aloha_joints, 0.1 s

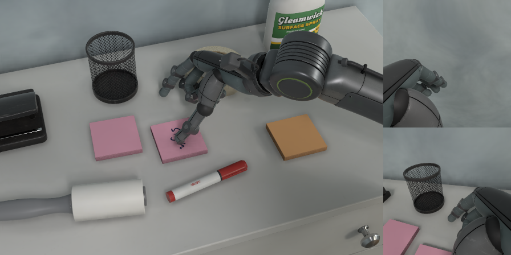R joints 5 42 106 28 -58 73, 640 -479 22, 43 44 -79, 71 -71 0, 64, tips 24 -1 148, 18 111 149, 7 52 88, -12 48 78, -26 46 70. L joints -13 67 117 10 -30 157, 588 559 182, 83 -52 -17, -46 -83 31, 114, tips 18 13 147, 25 -124 148, 5 -124 149, -15 -125 145, -33 -123 122. Torso joints 859. Camera 347 56 674, 29 -59 -75, -89 -46 2
[-0.231, 1.173, 2.036, 0.181, -0.531, 2.745, 1.00, 0.018, 0.013, 0.147, 0.025, -0.124, 0.148, 0.005, -0.124, 0.149, -0.015, -0.125, 0.145, -0.033, -0.123, 0.122, 0.087, 0.732, 1.844, 0.481, -1.006, 1.271, 0.56, 0.024, -0.001, 0.148, 0.018, 0.111, 0.149, 0.007, 0.052, 0.088, -0.012, 0.048, 0.078, -0.026, 0.046, 0.070, 0.859]

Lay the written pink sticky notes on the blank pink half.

[-0.232, 1.176, 2.039, 0.179, -0.533, 2.750, 1.00, 0.018, 0.013, 0.147, 0.025, -0.124, 0.148, 0.005, -0.124, 0.149, -0.015, -0.125, 0.145, -0.033, -0.123, 0.122, 0.081, 0.748, 1.913, 0.444, -1.051, 1.316, 0.53, 0.008, 0.004, 0.147, 0.018, 0.111, 0.149, 0.007, 0.052, 0.089, -0.012, 0.048, 0.078, -0.025, 0.046, 0.070, 0.858]
